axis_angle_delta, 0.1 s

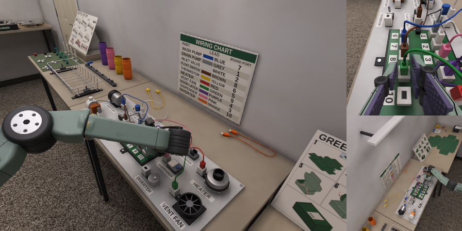R 854 117 925, 2 82 -57, 100 -2 2, 23. Base. Camera 546 -383 1450, 56 60 -57, 74 -67 3

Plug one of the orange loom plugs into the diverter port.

position: 0.0 -2.8 1.8; rotation: -0.50 -0.86 0.09 0.1
base: 0.0 0.0 0.0
